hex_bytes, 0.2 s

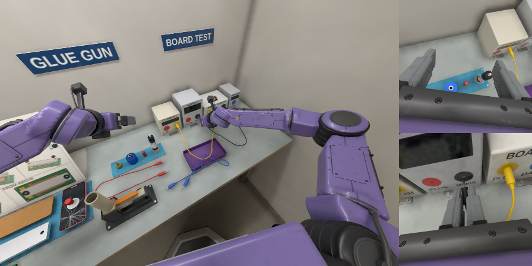R 13 491 542, -39 65 65, 86 0 51, 11. L -292 327 349, -6 67 74, 100 0 9, 94. Base. Head -13 48. Camera 1334, 0 74 67, 100 0 0

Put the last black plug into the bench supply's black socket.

843805852800800800FFF800800800800800800000800800800800800
